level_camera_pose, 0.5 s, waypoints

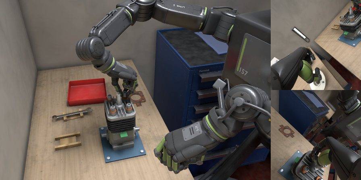R -41 500 699, 0 100 0, 91 0 42, 3, tips 14 36 124, 24 53 125, 6 56 125, -10 43 56, -22 42 51. L 100 473 368, 0 100 0, 100 0 -1, 18, tips 17 -23 106, 17 -70 108, 6 -44 74, -10 -40 66, -21 -39 60. Base. Camera 706, 0 57 82, 100 0 0
R490625425500600500591500542003t500500500i500500500m500500500r500500500l500500500 L525618342500600500600500499018t500500500i500500500m500500500r500500500l500500500 B500500500

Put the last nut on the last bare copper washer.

R490625425511599491578486439000t502512496i498493497m500495497l501499501 Lt500501500
